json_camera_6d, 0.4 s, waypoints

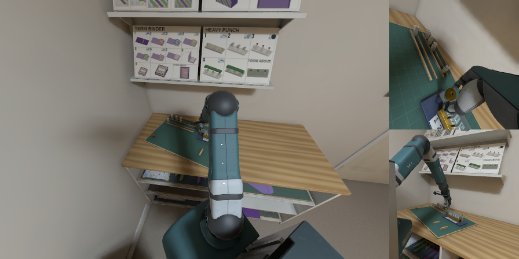R 54 -7 983, 0 72 69, -4 -69 72, 19, tips 15 23 124, 15 71 126, 7 44 74. Base. Head -30 43. Camera 770, 0 -73 -69
{"arm": {"position": [0.054, -0.007, 0.983], "rotation": [-0.999, 0.025, -0.026, -0.036, -0.692, 0.721], "gripper": 0.019, "thumb": [0.015, 0.023, 0.124], "index": [0.015, 0.071, 0.126], "middle": [0.007, 0.044, 0.074]}, "base": [0.000, 0.000, 0.000], "head": [-0.518, 0.759]}

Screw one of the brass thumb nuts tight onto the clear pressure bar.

{"arm": {"position": [0.054, -0.007, 0.983], "rotation": [-0.999, 0.025, -0.026, -0.036, -0.692, 0.721], "gripper": 0.014, "thumb": [0.015, 0.029, 0.124], "index": [0.015, 0.071, 0.126], "middle": [0.007, 0.044, 0.074]}, "base": [0.000, 0.000, 0.000], "head": [-0.518, 0.759]}
